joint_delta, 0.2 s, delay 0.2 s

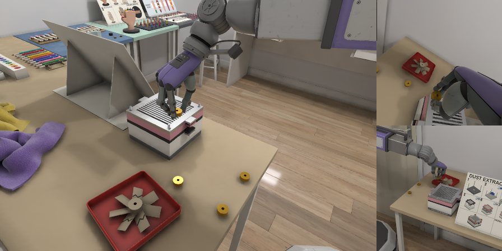R joints -1 83 97 36 -70 -76, 652 116 919, 1 -1 -100, 37 93 -1, 17, tips 15 29 122, 24 62 123, 6 61 123, -8 28 64, -17 31 57. Torso joints 695. Base. Camera 391 517 1216, 40 -71 -58, -85 -52 5

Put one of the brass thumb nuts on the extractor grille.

R494510582503271216485t502522492i498490497m500491496r500500499l500500501
